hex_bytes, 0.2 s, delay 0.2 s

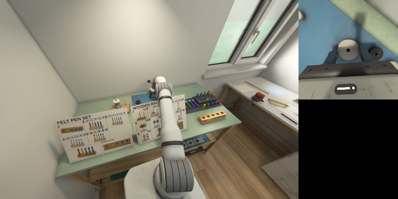R 31 727 858, -19 97 14, 58 0 81, 56. Base. Camera 755, 0 68 73, 100 0 0

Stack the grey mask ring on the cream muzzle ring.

8DF63172E74F809AC68FD800800800
